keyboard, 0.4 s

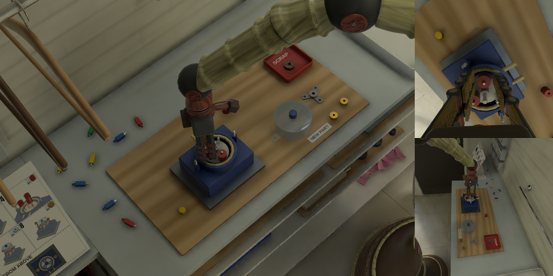R -99 1433 892, 1 100 0, -18 0 98, 34. Camera 1563, -5 84 54, 100 7 0

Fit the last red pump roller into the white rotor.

> d1 r35 w6 q1
